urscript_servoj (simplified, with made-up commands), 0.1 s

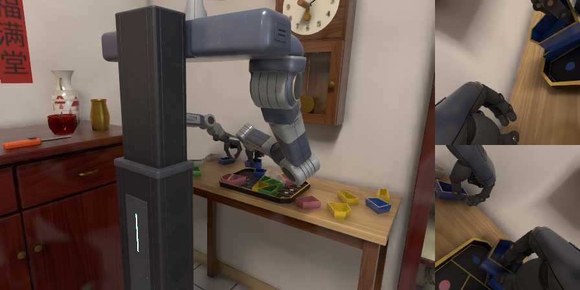R joints -6 40 -60 75 -9 -60 56, 549 124 78, 28 8 -96, 92 27 29, 0, tips 15 39 124, 23 52 125, 6 53 125, -10 43 56, -22 41 51. L joints 56 61 -87 66 82 -35 -49, 635 294 66, 31 11 -95, -70 70 -15, 12, tips 15 -33 124, 23 -60 125, 7 -61 125, -10 -41 66, -21 -39 59. Torso joints 596. Base. Camera -550 -532 452, 77 60 -22, 62 -79 1
right: servoj([-0.0987, 0.6898, -1.0538, 1.3018, -0.1531, -1.0526, 0.9813])
right: rq_move(255)
right: set_thumb([0.015, 0.039, 0.124])
right: set_index([0.023, 0.052, 0.125])
right: set_middle([0.006, 0.053, 0.125])
right: set_ring([-0.010, 0.043, 0.056])
right: set_little([-0.022, 0.041, 0.051])
left: servoj([0.9708, 1.0664, -1.5233, 1.1478, 1.4258, -0.6111, -0.8553])
left: rq_move(222)
left: set_thumb([0.015, -0.033, 0.124])
left: set_index([0.023, -0.060, 0.125])
left: set_middle([0.007, -0.061, 0.125])
left: set_ring([-0.010, -0.041, 0.066])
left: set_little([-0.021, -0.039, 0.059])
set_torso([0.596])
set_base([0.000, 0.000, 0.0000])

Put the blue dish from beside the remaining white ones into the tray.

right: servoj([-0.2633, 0.7600, -1.0158, 1.1564, -0.2033, -1.0984, 1.1304])
right: set_thumb([0.016, 0.052, 0.119])
right: set_index([0.022, 0.046, 0.123])
right: set_middle([0.005, 0.047, 0.122])
right: set_little([-0.021, 0.041, 0.052])
left: servoj([1.0250, 1.0572, -1.5106, 1.1054, 1.3553, -0.5490, -0.7080])
set_torso([0.597])
set_base([0.000, 0.000, 0.0003])
